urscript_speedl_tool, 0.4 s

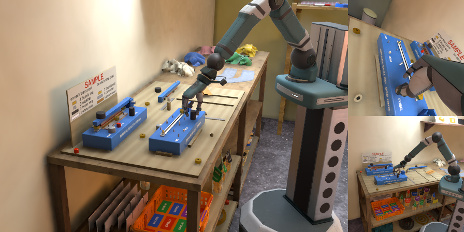R 81 595 1525, 0 100 0, -92 0 -40, 18, tips 16 22 125, 15 67 125, 7 43 74. Base. Camera 701, 0 37 93, 100 -1 0

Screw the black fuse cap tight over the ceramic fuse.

speedl(in_tool([-0.028, -0.025, 0.002, 0.00, 0.00, 0.05]), a=5)
rq_move(233)
set_thumb([0.000, 0.005, -0.003])
set_index([0.000, 0.000, 0.000])
set_middle([0.000, 0.000, 0.000])
set_base([0.000, 0.000, 0.000])
